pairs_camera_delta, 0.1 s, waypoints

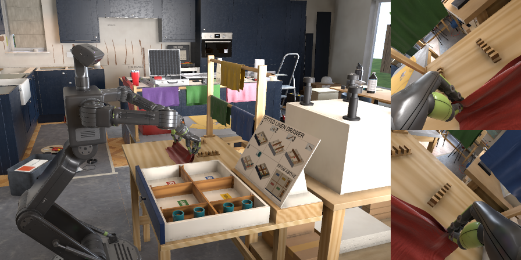R -13 125 1900, 2 96 29, 92 -14 37, 0, tips 15 37 125, 24 47 125, 6 49 125, -10 42 56, -22 42 51. L -108 68 2098, 2 96 29, -92 13 -37, 0, tips 13 -35 125, 23 -47 124, 6 -48 125, -10 -43 56, -22 -42 51. Base. Camera 717, 0 -96 -28

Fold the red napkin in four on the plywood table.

R: position x=-11 y=-11 z=-7 rotation rx=-0.2 ry=-0.1 rz=+0.5 thumb thumb_x=+5 thumb_y=+37 thumb_z=-19 index index_x=-6 index_y=-14 index_z=-7 middle middle_x=-1 middle_y=-15 middle_z=-10 ring ring_x=+0 ring_y=+0 ring_z=+0 little little_x=+0 little_y=+0 little_z=+0 | L: position x=-10 y=-12 z=-7 rotation rx=+0.3 ry=-0.1 rz=+0.2 thumb thumb_x=+6 thumb_y=-35 thumb_z=-17 index index_x=-6 index_y=+16 index_z=-8 middle middle_x=-2 middle_y=+15 middle_z=-9 ring ring_x=+0 ring_y=+0 ring_z=+0 little little_x=+0 little_y=+0 little_z=+0 | base forward=+0 left=+0 turn_left=+0.0
